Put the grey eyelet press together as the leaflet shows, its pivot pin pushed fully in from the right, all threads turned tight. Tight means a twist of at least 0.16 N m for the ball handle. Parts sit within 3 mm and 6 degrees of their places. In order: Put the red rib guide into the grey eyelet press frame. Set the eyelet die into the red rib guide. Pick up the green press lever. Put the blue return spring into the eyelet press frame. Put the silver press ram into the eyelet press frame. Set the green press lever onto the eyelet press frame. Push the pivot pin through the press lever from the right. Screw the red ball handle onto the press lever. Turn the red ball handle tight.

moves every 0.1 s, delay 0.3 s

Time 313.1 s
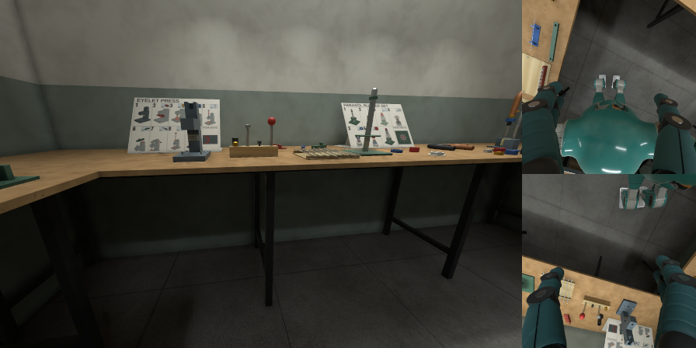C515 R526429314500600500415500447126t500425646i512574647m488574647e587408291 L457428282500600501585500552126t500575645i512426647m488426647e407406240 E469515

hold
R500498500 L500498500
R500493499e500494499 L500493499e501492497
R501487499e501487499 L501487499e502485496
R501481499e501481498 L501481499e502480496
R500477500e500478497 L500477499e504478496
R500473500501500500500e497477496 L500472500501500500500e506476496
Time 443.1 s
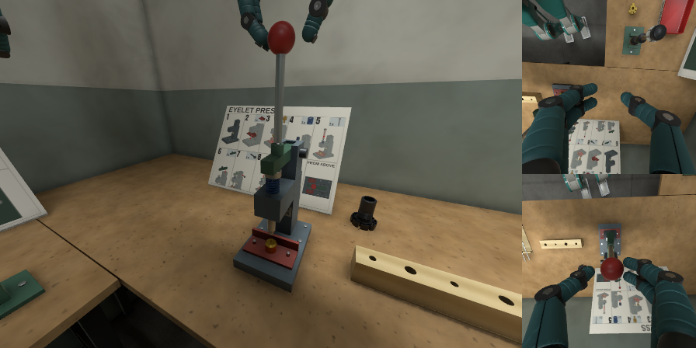C523 R506479312500600501405500531040t500471646i512528646m488528647e570426274 L429484297503600501410502543033t500525645i512476647m488475647e367441255 E511523

R499501501500442500500
R499500501500442500500e498507504
R499501501500441499500
R498499500500441499500t500505500i500496500m500496500
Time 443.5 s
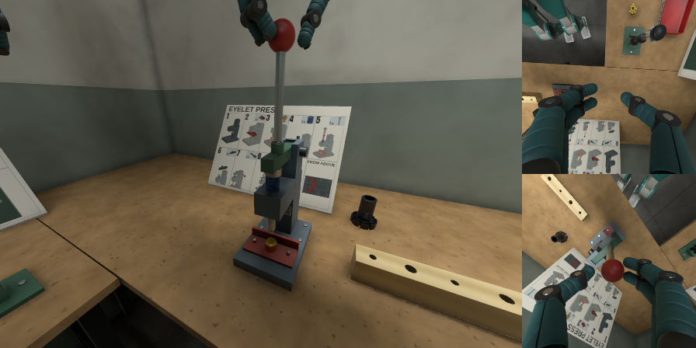C523 R506478313499600500415500448040t500471646i512528646m488528647e570430276 L429484297503600501410502543033t500525645i512476647m488475647e367441255 E511523

R498499500500442500500t500506500i500495500m500495500e498509504
R499501500499442500500t500506500i500495500m500495500
R498500500500442500500t500506500i500495500m500495500e498507503
R499501500500445500500t500506500i500495500m500501500
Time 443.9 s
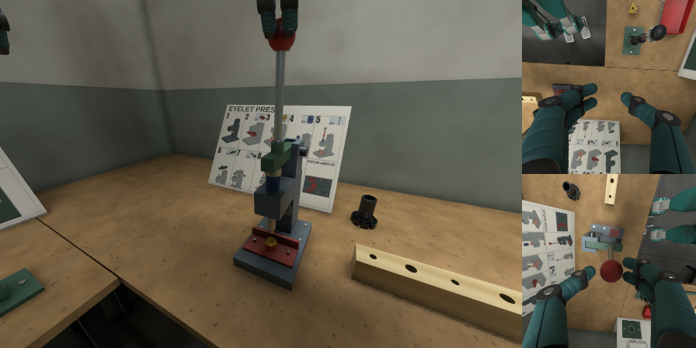C523 R505478313500600500485500401036t500473646i512526646m488526647e569434278 L429484297503600501410502543033t500525645i512476647m488475647e367441255 E511523

R499500500500466500500t500501500i500499500m500499500
R500500500500488500500t500509497i500493498m500492498
R500500500500498500500t500517492i500487495m500485495
Rt500517493
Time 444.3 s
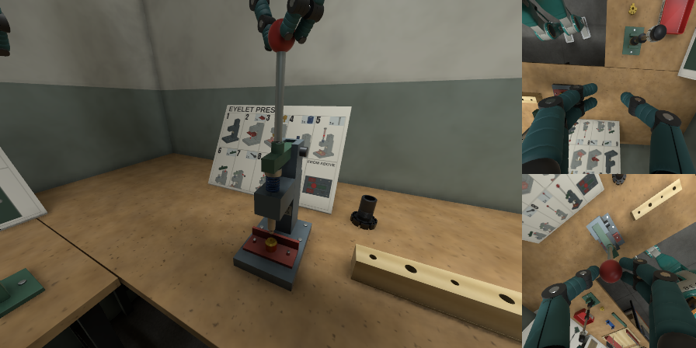C523 R505478313500600500561501421028t500478646i512522647m488524647e569438279 L429484297503600501410502543033t500525645i512476647m488475647e367441255 E511523

R500500500500504500500t500518493i500486496m500485496
R500499500500524500500m500485495e500494498
R501499500500546500500t500518493i500486496m500484495
R502500500500556500500e500490497
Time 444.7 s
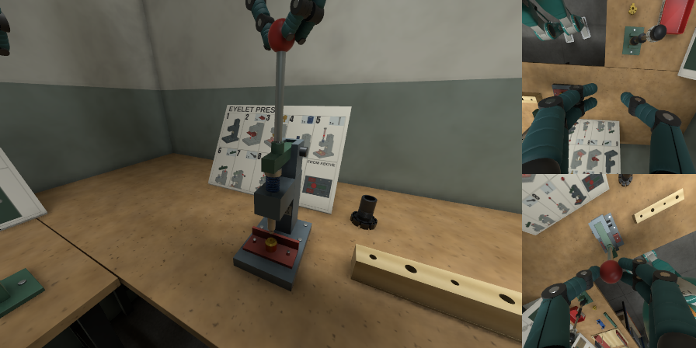C523 R505479313500600500564500423025t500480645i512521646m488523646e569438280 L429484297503600501410502543033t500525645i512476647m488475647e367441255 E511523

R502500500501558500500t500519492i500485495
R502499500501558499500t500521491i500484494m500482494
R502500500500559500500t500523489i500482493m500480493e500489496
R501500500500559500500
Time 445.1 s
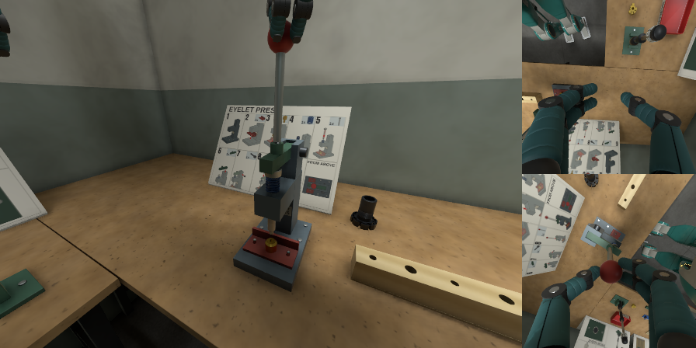C523 R505479313500600500503500400025t500480645i512521646m488522646e569436279 L429484297503600501410502543033t500525645i512476647m488475647e367441255 E511523

R502500499500558500500t500523490
R502499499500558500500e500490496
R501499499501559500500
R500500499501559499500e499488495
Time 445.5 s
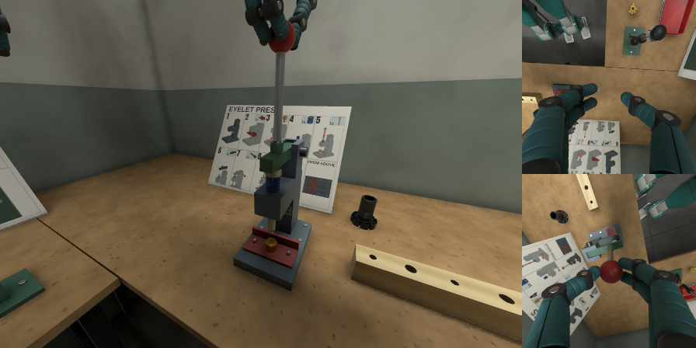C523 R505479313500600500426500433024t500480645i512521646m488522646e569431277 L429484297503600501410502543033t500525645i512476647m488475647e367441255 E511523

R500500499500558500500
R500500499500558500500e498488493
R500500499500559500500
R500500499500559499500e496488494
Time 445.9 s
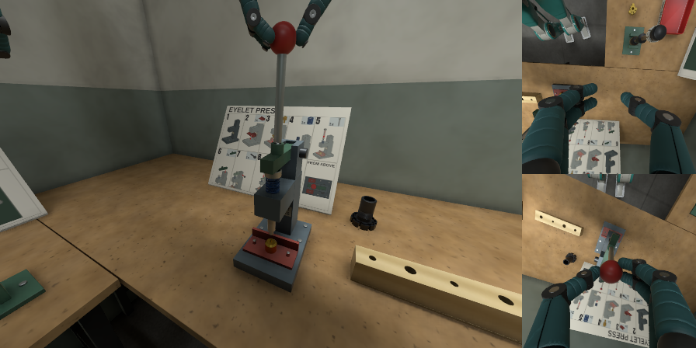C523 R506479312501600500401501514024t500480645i512521646m488522646e569428275 L429485297503600501410502543033t500525645i512476647m488475647e367441255 E511523

R500499500501559499500
R499500500501558500500e495486493
R499500500501558500500
R499500500501558500500e494486492
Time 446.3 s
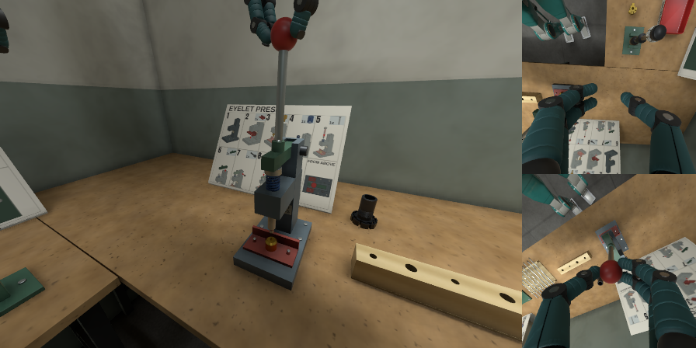C523 R505479312500600499447501585024t500480645i512520646m488522646e568422273 L429483297503600502410502543033t500525645i512476647m488475647e367441255 E511523

R499500501500558500500
R499499501500558500500e492487492
R499500501501559500500
R499500501501558499500e491486490
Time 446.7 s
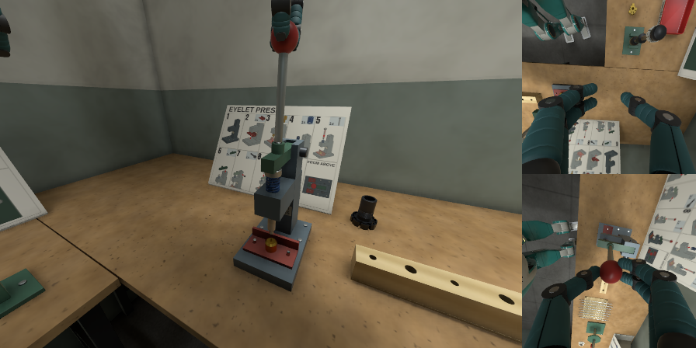C523 R505479312500600500530500595024t500480645i512520646m488522646e566417270 L429484297503600501410502543033t500525645i512476647m488475647e367441255 E511523

R500499501500558499500t500517493i500487496m500485495
R500499502501559500500t500506498i500495499m500495499e488486490
R500500502501554500500t500499500i500501500m500501500
R500499500500534500500t500498500i500502500m500502500
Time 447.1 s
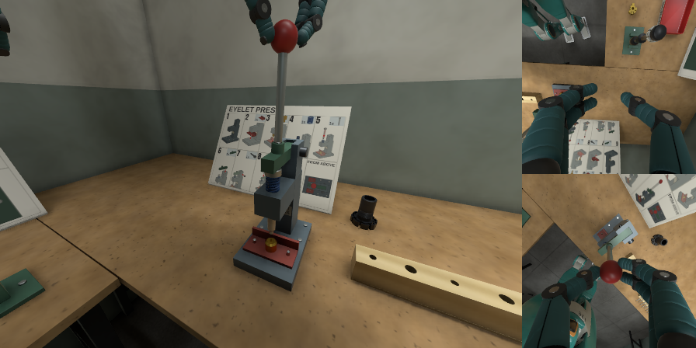C523 R504479312500600500592501538024t500480645i512520646m488522646e562411266 L429484297503600501410502543033t500525645i512476647m488475647e367441255 E511523

R501500500500513500500t500497500i500503500m500503500
Rt500497500i500504500m500504500
R500500500t500494500i500505500
R500500500500498499500t500494500m500502500
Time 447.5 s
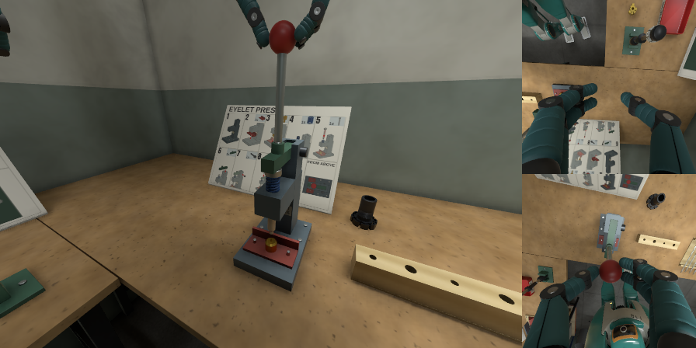C523 R504479313499600500597501476029t500477645i512523647m488524647e559407263 L429484297503600501410502543033t500525645i512476647m488475647e367441255 E511523

R500500499500480500500t500496500
R499500499499457500500t500499500
R500500499499445500500
R501500499499442500500
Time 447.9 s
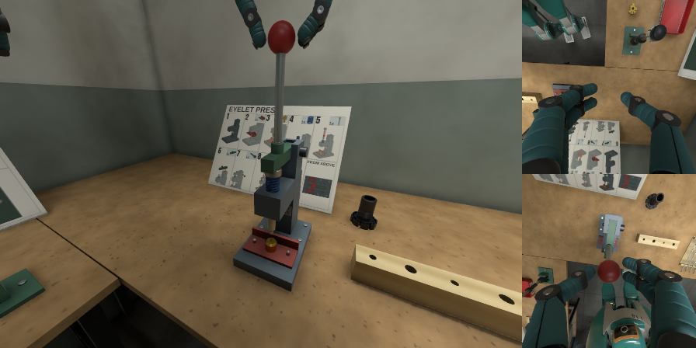C523 R504479313500600500598500480040t500471646i512527647m488528647e558407263 L429484297503600501410502543033t500525645i512476647m488475647e367441255 E511523

R501500499500442500500
R501500499500442500500
R501500499499442500500e507513508
R501501499499442500500
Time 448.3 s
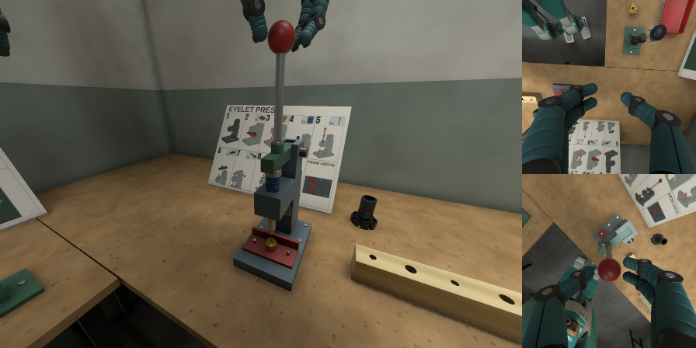C523 R504479312500600499582500557040t500470646i512528647m488528647e563413267 L429484297503600501410502543033t500525645i512476647m488475647e367441255 E511523

R501500500499442500500e506512506
R501501500499441500500
R501500500500442501500e505510505
R501500500500442500500
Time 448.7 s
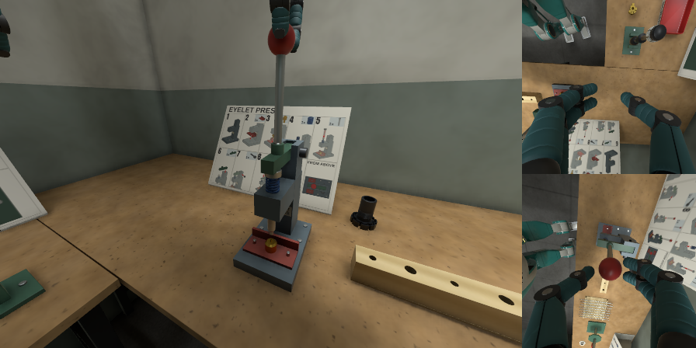C523 R505479312500600500510500600040t500470646i512528647m488528647e567419271 L429484297503600501410502543033t500525645i512476647m488475647e367441255 E511523

R501500501499442500500
R500500502499442500500e501508504
R500500502499442500500
R500500501500441500500e501508504
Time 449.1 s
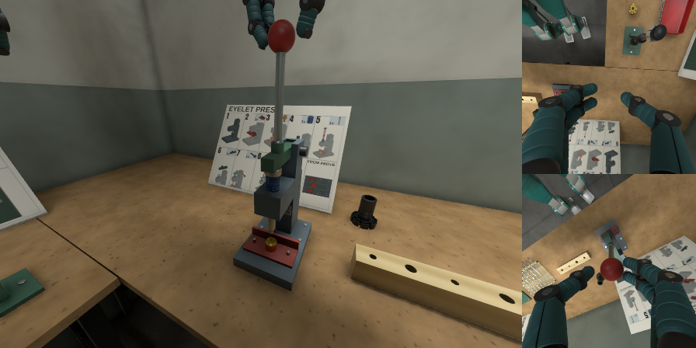C523 R506479312501600500430500572040t500470646i512528647m488528647e569424273 L429484297503600501410502543033t500525645i512476647m488475647e367441255 E511523

R500502501499442500500
R500499501499442500500e500509504
R499500501499442500500
R499500501500442500500e498507504
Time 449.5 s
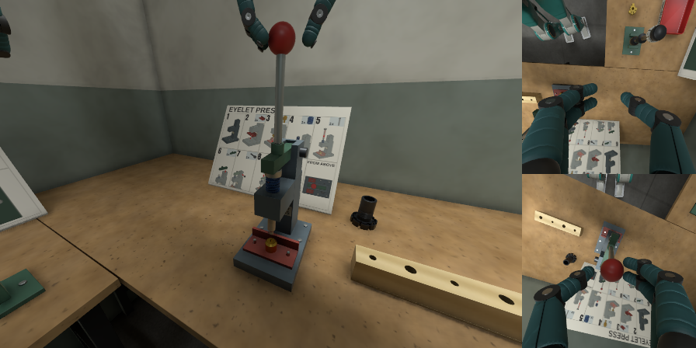C523 R506479313500600500400500493040t500470646i512528647m488528647e570428275 L429484297503600501410502543033t500525645i512476647m488475647e367441255 E511523

R499501501500442500500
R499499501500442500500t500503500i500498500m500497500
R498499501499441500500t500505500i500495500m500495500e498508503
R498501500499442500500t500505500m500495500
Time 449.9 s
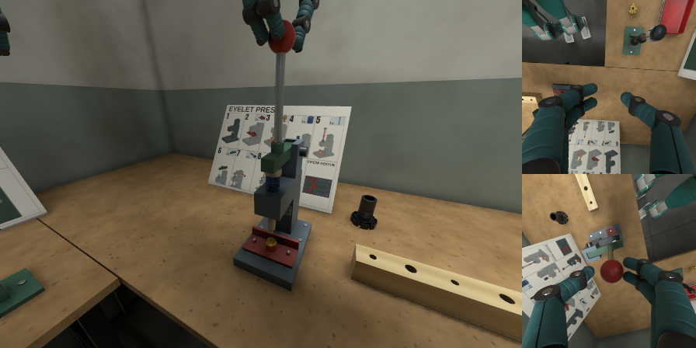C523 R505479313501600500441500420040t500470646i512528647m488528647e569432277 L429484297503600501410502543033t500525645i512476647m488475647e367441255 E511523

R498500499499442500500t500505500i500495500m500498500
R499501500499443500500t500505500i500495500m500501500e499509503
R499500500500461500500t500505500i500495500m500501500
R500500500500484500500t500502499i500498499m500497499
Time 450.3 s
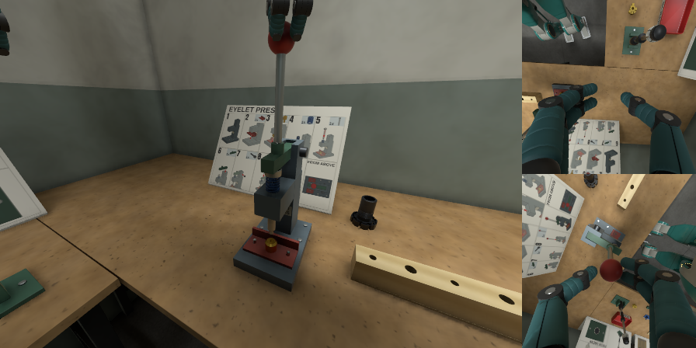C523 R505479313500600500523500403031t500475646i512524647m488524647e569436279 L429484297503600501410502543033t500525645i512476647m488475647e367441255 E511523

Rt500511496i500492497m500489497
Rt500519492i500485495m500483495
R499500500500502500500t500523490i500483494m500482494
R500500500500518500500t500518493i500487496m500486496
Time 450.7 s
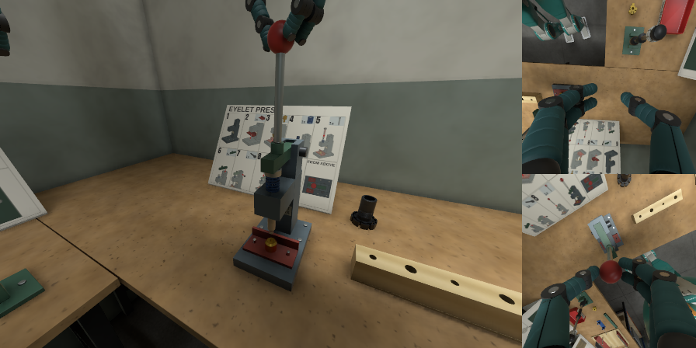C523 R505479313501600500564499423028t500478646i512521647m488524647e568439280 L429484297503600501410502543033t500525645i512476647m488475647e367441255 E511523

R501500500501539500500t500516494i500489496m500487496e502492497
R502500500501550500500
R502500500500552500500
R502500500500553500500e502493497
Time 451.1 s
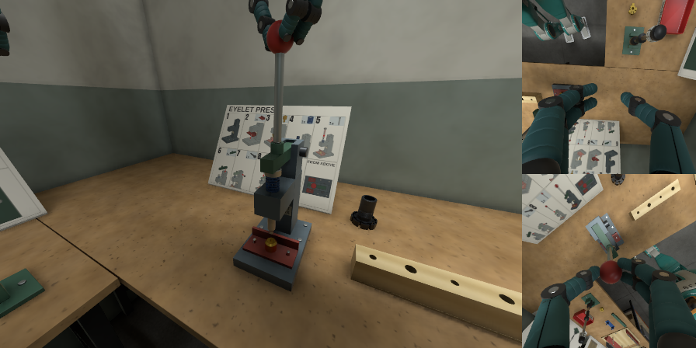C523 R505479313500600500549499413024t500480645i512520646m488523646e568438280 L429484297503600501410502543033t500525645i512476647m488475647e367441255 E511523

R502500500500553500500
R502500500500553500500e503492496
R501500500501553500500t500518493i500487496m500485496
R501500499501553500500t500520492i500485495m500483495e503490495
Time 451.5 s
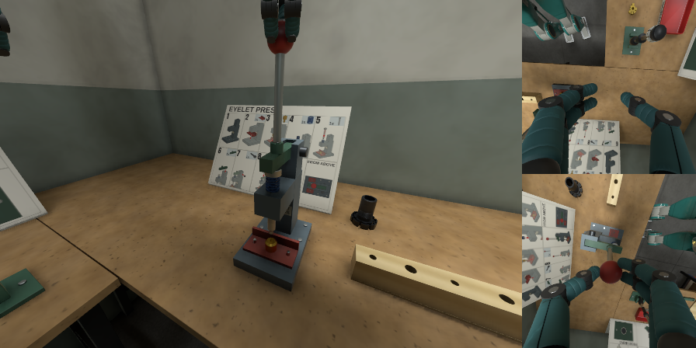C523 R505479313500600499473500404025t500480645i512520646m488523646e569435278 L429484297503600501410502543033t500525645i512476647m488475647e367441255 E511523

R502500499500553500500t500522490i500483494m500481494
R502500499500553500500e502489495
R501501499500553500500
R501501499500553500500
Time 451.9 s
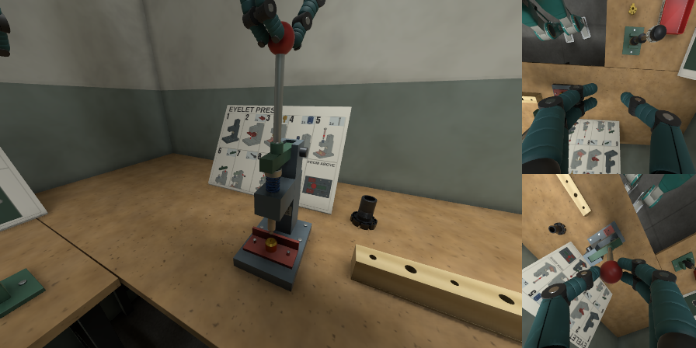C523 R505479312499600500413499451024t500480645i512520646m488523646e570432277 L429484297503600501410502543033t500525645i512476647m488475647e367441255 E511523

R500500500500553500500e499490495
R500500500500553500500
R500501500500553500500e497486493
R500501500500553500500
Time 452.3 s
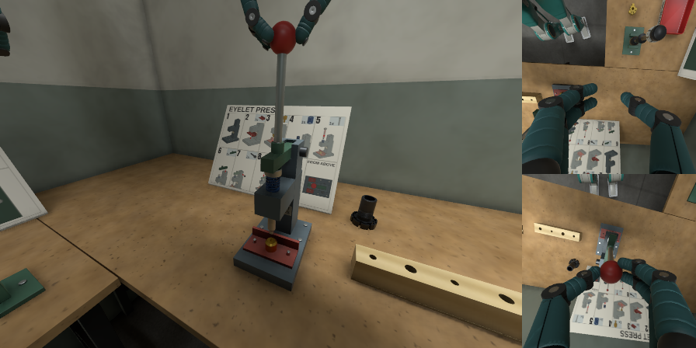C523 R506479312499600500404499527024t500480645i512520646m488523646e570428275 L429484297503600501410502543033t500525645i512476647m488475647e367441255 E511523

R500500500500553499500
R500500500500543499500
R500500500501530500500
R500500500500523500500e498493496
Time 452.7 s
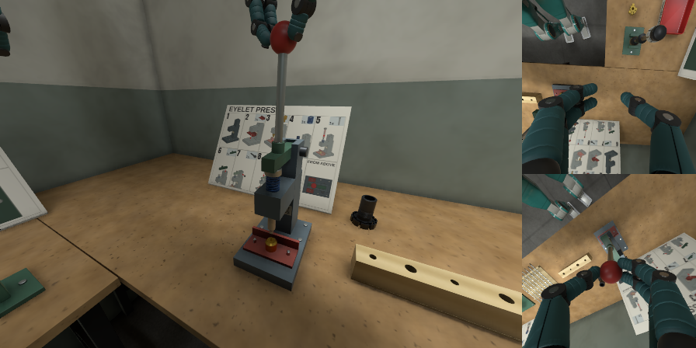C523 R505479312499600500452499587024t500480645i512520646m488523646e569422273 L429484297503600501410502543033t500525645i512476647m488475647e367441255 E511523

R500500500500522500500
R499500501500522500500
R499501501500521500500
R500500500500521500500
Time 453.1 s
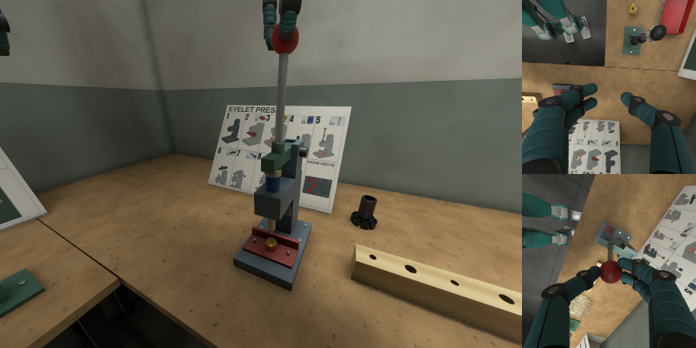C523 R505479311500600500495500600024t500480645i512520646m488523647e568419271 L429484297503600501410502543033t500525645i512476647m488475647e367441255 E511523

R500500500500522500500e496493496
R500500500500495500500
R500500500500486500500
Rt500521491m500480493
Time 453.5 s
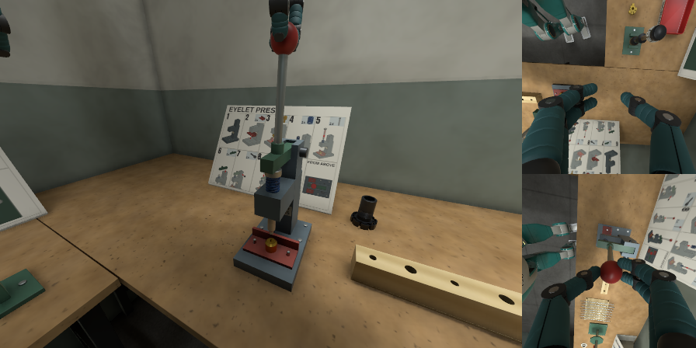C523 R505479311500600501526500596024t500480645i512520646m488523647e567418270 L429484297503600501410502543033t500525645i512476647m488475647e367441255 E511523

hold
hold
Rt500515494i500489496m500486495
Rt500504499i500497499m500496499
Rt500499500i500501500m500501500
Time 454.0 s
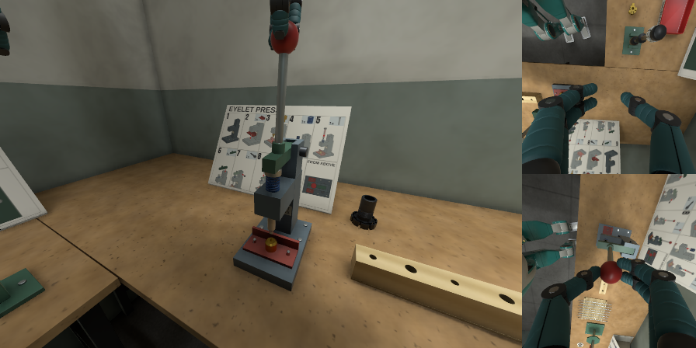C523 R504479311499600500519500598023t500481645i512519646m488523647e567417270 L429484297503600501410502543033t500525645i512476647m488475647e367441255 E511523

Rt500498500i500502500m500502500
Rt500497500i500503500m500503500
Rt500496500i500505500m500504500
Rt500488500i500512500m500509500
Rt500490500i500510500m500507499
R500500500
Rm500501500
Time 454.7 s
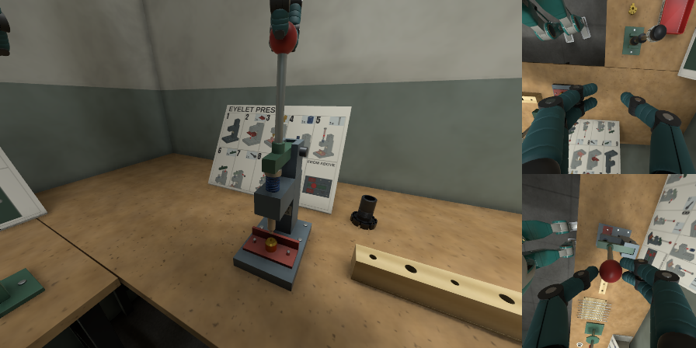C523 R504479311500600501519500598034t500475645i512524646m488527647e567417270 L429484297503600501410502543033t500525645i512476647m488475647e367441255 E511523

R500498500
R500489500
R501480498
R506475490
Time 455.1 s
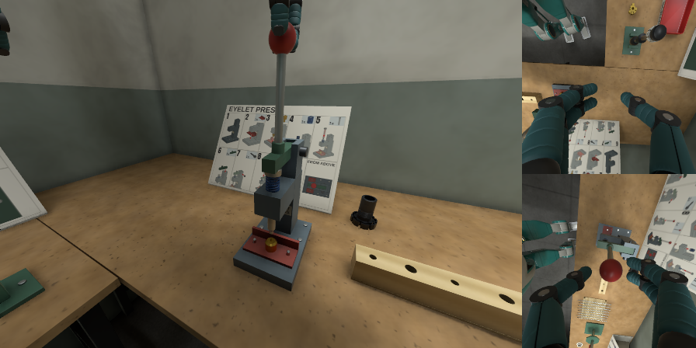C523 R505479311500600501519500598050t500466645i512533646m488533646e567417270 L429484297503600501410502543033t500525645i512476647m488475647e367441255 E511523

R513476480
R521481467
R526489458
R527492456e536488474
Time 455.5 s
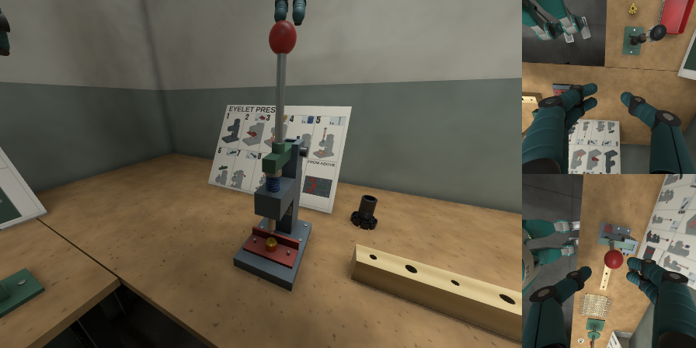C523 R506470309499600501519499598050t500466645i512533646m488533647e568415268 L429484297503600501410502543033t500525645i512476647m488475647e367441255 E511523

R525493460e532490474
R519494469
R513497480
R506498491
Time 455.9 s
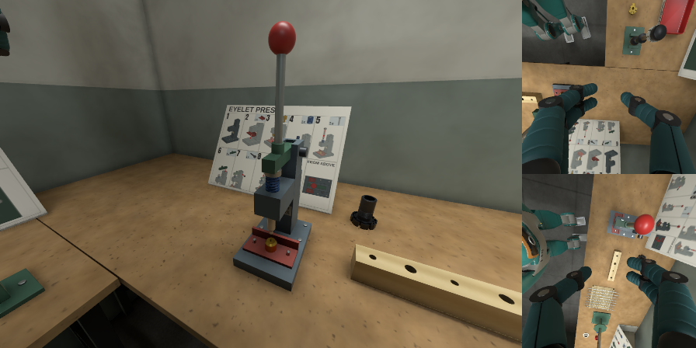C523 R517465291499600502518499598050t500466645i512533646m488533647e582409258 L429484297503600501410502543033t500525645i512476647m488475647e367441255 E511523

R502500497
hold
hold
hold
